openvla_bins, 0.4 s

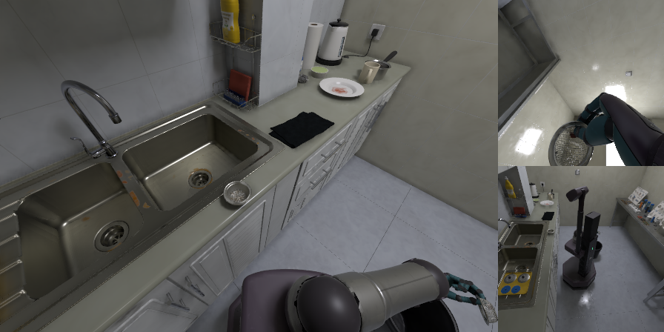R 803 463 641, 54 4 -84, 68 -62 40, 0, tips 13 39 125, 19 49 122, 4 51 122, -10 40 66, -21 39 59. Base. Head 2 48. Camera 1336, 0 -67 -74

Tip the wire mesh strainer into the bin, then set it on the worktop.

130 130 129 179 122 105 0 128 128 128 128 128 128 128 128 128 128 128 128 128 128 128 128 128 128 128 128
